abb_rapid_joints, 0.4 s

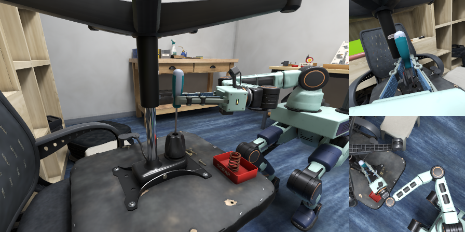R joints 50 98 89 121 -8 -91 86, 696 -24 772, 94 -34 1, -34 -94 1, 21. Torso joints 29. Base. Camera 942 390 886, -45 -83 -33, -88 47 0
MoveAbsJ [49.7,97.9,89.0,120.8,-8.1,-90.5,86.2], vmax, fine, tool0;
g_MoveTo 21.3;
Set_torso [29.1];
Set_base [0.0,0.0,0.0];

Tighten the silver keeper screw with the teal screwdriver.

MoveAbsJ [53.2,97.2,90.0,122.6,-6.0,-84.9,85.5], vmax, fine, tool0;
g_MoveTo 0.0;
Set_base [-0.1,0.0,0.0];
